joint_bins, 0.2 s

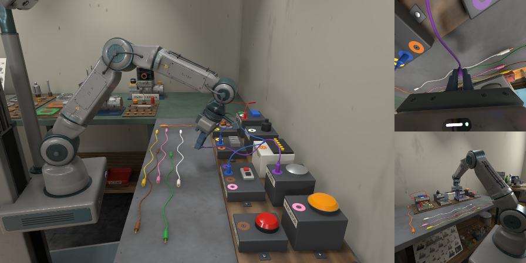R joints -4 33 -24 83 20 91 12, 539 -69 88, -33 24 -91, -58 -81 -1, 11. Torso joints 345. Camera 366 -942 495, 17 91 -37, 98 -19 0

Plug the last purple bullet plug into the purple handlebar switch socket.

124 109 128 146 108 102 100 0 128
